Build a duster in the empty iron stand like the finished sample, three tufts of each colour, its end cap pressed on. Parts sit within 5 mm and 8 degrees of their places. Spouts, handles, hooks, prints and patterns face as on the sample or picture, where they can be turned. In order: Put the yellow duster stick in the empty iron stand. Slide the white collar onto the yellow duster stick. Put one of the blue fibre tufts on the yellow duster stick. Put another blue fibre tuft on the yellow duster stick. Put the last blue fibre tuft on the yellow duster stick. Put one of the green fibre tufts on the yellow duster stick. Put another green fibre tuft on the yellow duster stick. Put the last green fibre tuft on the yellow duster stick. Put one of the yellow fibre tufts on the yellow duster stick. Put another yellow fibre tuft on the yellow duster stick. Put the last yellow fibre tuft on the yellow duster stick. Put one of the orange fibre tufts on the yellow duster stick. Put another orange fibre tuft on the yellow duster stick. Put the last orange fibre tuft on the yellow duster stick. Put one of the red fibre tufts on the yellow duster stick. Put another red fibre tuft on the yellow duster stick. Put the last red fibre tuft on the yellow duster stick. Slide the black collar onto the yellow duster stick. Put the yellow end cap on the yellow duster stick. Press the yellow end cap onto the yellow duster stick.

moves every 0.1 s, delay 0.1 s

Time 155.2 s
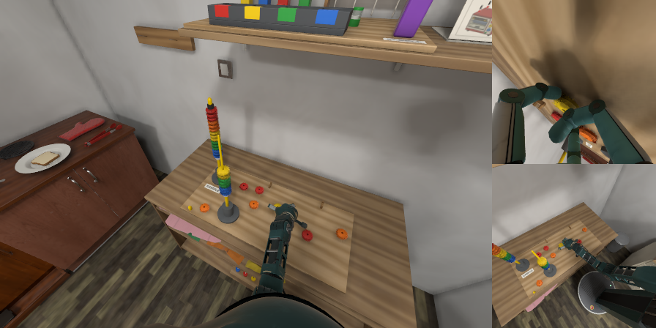C544 R543702373490578562414524456048t500470642i481489599m461522653e513645269 E523545

Rt500505498
hold
hold
R500491500
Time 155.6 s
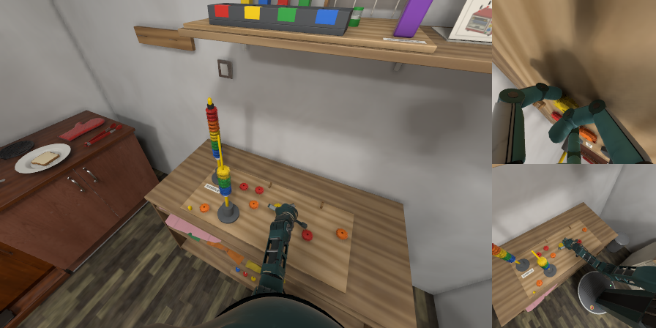C544 R543703373490578562414524456048t500470641i481489599m461523653e513645269 E523545

R499481501500500499500
R496468502500498498500
R491459501500496499500
R484451501500493499500
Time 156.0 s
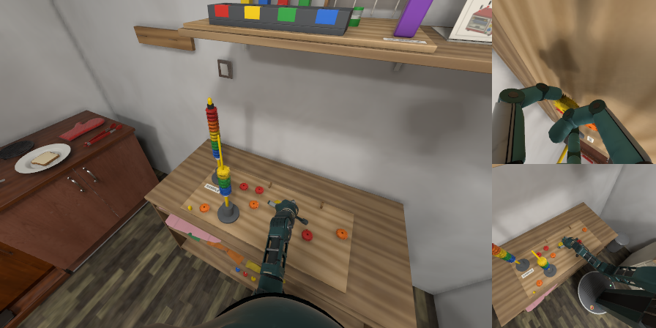C544 R541693373490578562415526454048t500471641i481489599m461523653e513646267 E523545

R479449501500491500500
R476450501500489501500
R476451501500488501500
R475451501501486501500
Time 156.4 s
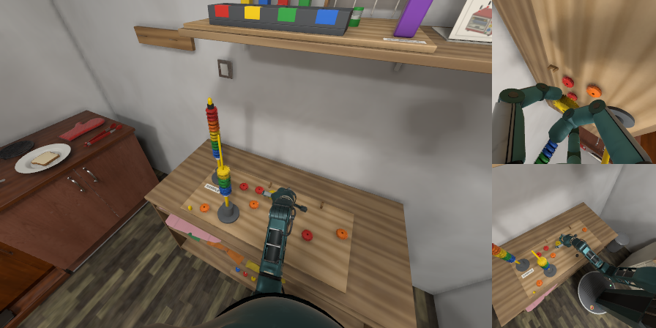C544 R533672373482578560421526444048t500471641i481489599m461523653e512646266 E523545

R474451501501485501500
R474451502501485501500
R475451503502485501500
R476451504502485502500
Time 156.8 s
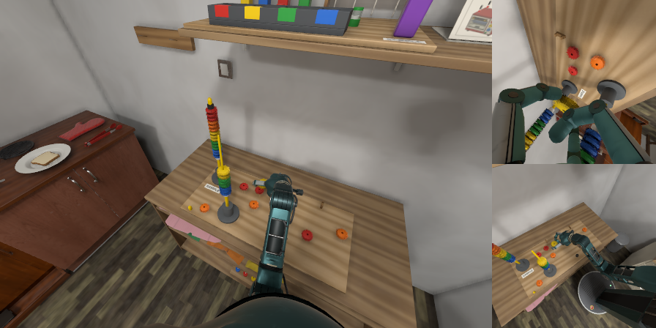C544 R521651374470577556435526429048t500471641i481489599m461523653e513644272 E523545

R478450505502486502500
R480449505502486502500
R481448505501486502500
R483447504501486502500
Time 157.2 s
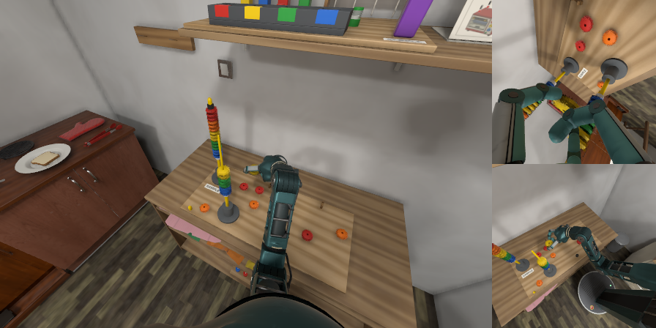C544 R512630376457574551450527418048t500471641i481489599m461523653e515638283 E523545

R484447502501486501500
R485447501501487500500
R486446499500488500500
R485446497499488500500
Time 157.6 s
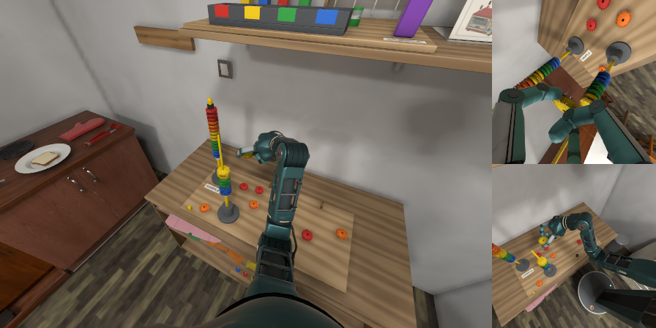C544 R505608376447574543467528410048t500471641i481489599m461523653e519627298 E523545

R485447495499487500500
R481449493498487499500
R477452491498487498500
R469463490498487497500
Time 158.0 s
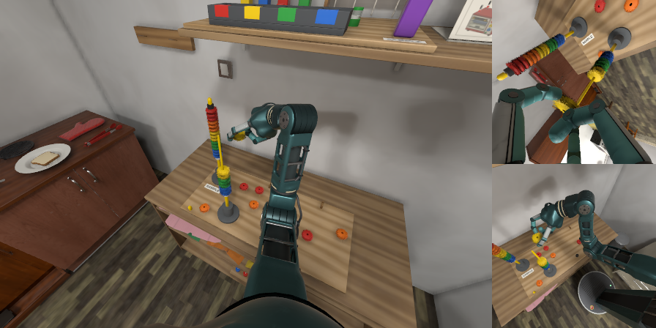C544 R497586373442575531484526405048t500471641i481489599m461523653e522611312 E523545

R465477491498487497500
R470493494499491498500
R481504498499495500500
R491506499
